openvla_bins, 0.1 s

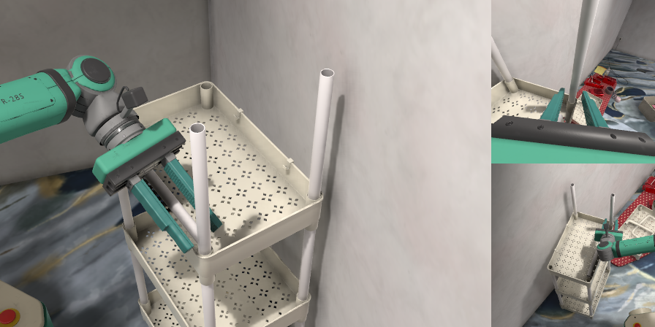R -67 99 912, 62 78 -11, -71 50 -50, 43. Camera 1368, 0 -71 -70

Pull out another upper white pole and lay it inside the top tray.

129 129 128 126 130 126 86
